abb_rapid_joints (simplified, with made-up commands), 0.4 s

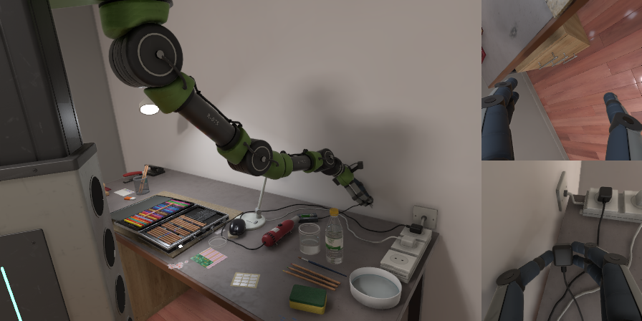R joints 63 37 43 -24 -26 156, 318 -910 762, -39 -54 -74, -79 61 -3, 24, tips 0 -19 144, 12 22 146, -12 22 146. L joints 5 30 63 -1 -104 -6, 689 273 744, 48 0 -88, -88 0 -48, 126, tips 0 75 145, 12 -74 147, -12 -74 147. Torso joints 558. Camera -607 -263 1252, 94 -19 -28, -22 -97 -9
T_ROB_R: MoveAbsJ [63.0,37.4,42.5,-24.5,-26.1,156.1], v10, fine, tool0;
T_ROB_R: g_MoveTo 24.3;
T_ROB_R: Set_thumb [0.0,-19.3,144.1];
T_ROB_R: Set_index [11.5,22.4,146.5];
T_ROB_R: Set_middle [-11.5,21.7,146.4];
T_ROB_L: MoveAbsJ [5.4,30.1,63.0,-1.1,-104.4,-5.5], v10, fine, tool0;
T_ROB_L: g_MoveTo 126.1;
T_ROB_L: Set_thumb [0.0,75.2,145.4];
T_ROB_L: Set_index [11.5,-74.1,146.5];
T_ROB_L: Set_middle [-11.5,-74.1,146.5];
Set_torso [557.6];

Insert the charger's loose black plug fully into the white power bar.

T_ROB_R: MoveAbsJ [63.6,36.3,45.5,-19.4,-29.2,150.1], v60, fine, tool0;
T_ROB_R: g_MoveTo 9.5;
T_ROB_R: Set_thumb [0.0,4.7,133.1];
T_ROB_R: Set_index [11.5,-1.6,137.5];
T_ROB_R: Set_middle [-11.5,-0.4,137.5];
T_ROB_L: MoveAbsJ [5.4,30.0,62.9,-1.1,-104.2,-5.5], v10, fine, tool0;
Set_torso [559.3];
